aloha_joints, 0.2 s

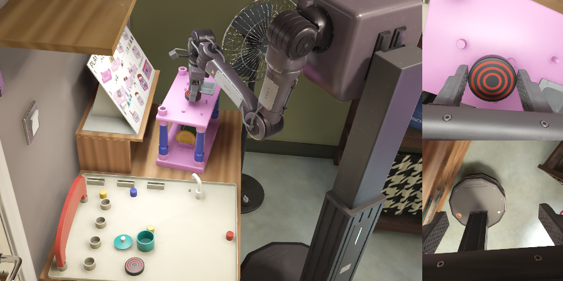R joints 121 44 -112 120 -79 18 164, 411 -171 1220, 0 0 -100, 0 -100 0, 110. L joints 3 2 6 107 -15 -108 71, 464 273 1038, 5 11 -99, 89 -46 -1, 58. Torso joints 935. Base. Camera -754 1027 1995, 64 -45 -63, -53 -85 7
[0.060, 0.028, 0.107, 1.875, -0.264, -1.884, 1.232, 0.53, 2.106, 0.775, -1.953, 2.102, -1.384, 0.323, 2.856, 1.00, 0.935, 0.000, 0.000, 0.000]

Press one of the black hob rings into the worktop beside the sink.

[0.128, 0.041, 0.093, 1.790, -0.259, -1.857, 1.229, 0.42, 2.107, 0.777, -1.953, 2.106, -1.385, 0.323, 2.858, 1.00, 0.935, 0.000, 0.000, 0.000]
